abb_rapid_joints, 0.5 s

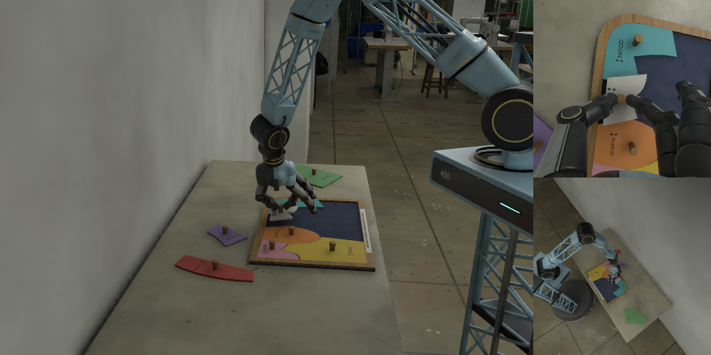R joints 40 46 -3 115 123 -27 30, 413 -488 63, -25 -34 -91, -93 36 12, 11, tips 0 -19 175, 30 96 176, 0 15 177, -30 95 176. Torso joints 581. Camera 941 917 681, -31 -89 -34, -95 32 1
MoveAbsJ [40.5,46.0,-3.1,115.4,123.4,-27.5,29.9], vmax, fine, tool0;
g_MoveTo 11.4;
Set_thumb [0.0,-19.2,175.3];
Set_index [30.3,96.5,176.0];
Set_middle [0.0,15.4,177.2];
Set_ring [-30.3,95.3,176.0];
Set_torso [580.7];

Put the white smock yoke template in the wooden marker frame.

MoveAbsJ [40.3,46.9,-3.1,114.9,123.5,-27.5,30.6], vmax, fine, tool0;
g_MoveTo 0.4;
Set_thumb [0.0,-6.1,169.8];
Set_middle [0.0,-4.5,167.9];
Set_ring [-30.3,95.4,175.9];
